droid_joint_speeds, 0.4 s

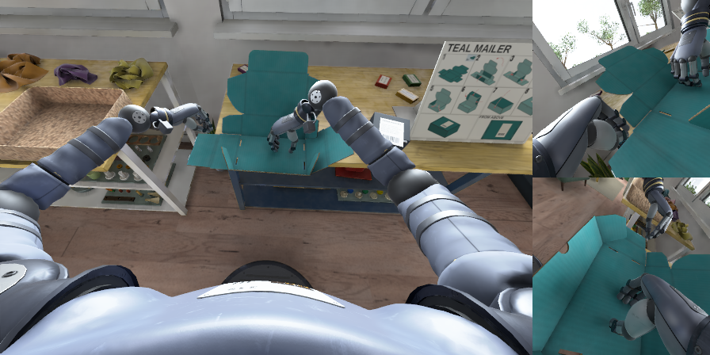R joints 53 18 -50 77 70 -81 -34, 552 -33 770, -10 -9 -99, 20 97 -11, 36, tips 15 21 124, 21 73 125, 4 72 125, -13 73 121, -27 75 109. L joints 43 56 -51 89 98 -32 -20, 606 236 801, 17 -41 -89, -81 45 -37, 0, tips 14 -42 124, 21 -51 126, 4 -49 125, -13 -51 122, -28 -53 109. Torso joints 592. Base. Head 3 59. Camera 113 3 1288, 52 3 -85, 5 -100 0

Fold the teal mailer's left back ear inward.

[0.00, 0.00, 0.00, 0.01, 0.00, 0.00, 0.00, 0.46, 0.000, 0.000, 0.000, 0.000, 0.000, 0.000, 0.000, 0.000, 0.000, 0.000, 0.000, 0.000, 0.000, 0.000, 0.000, 0.46, -0.72, 0.04, -1.30, 0.18, -0.59, -0.35, 1.00, 0.000, 0.000, 0.000, 0.000, 0.000, 0.000, 0.000, 0.000, 0.000, 0.000, 0.000, 0.000, 0.000, 0.000, 0.000, 0.000, 0.000, 0.000, 0.000, 0.00, 0.00]
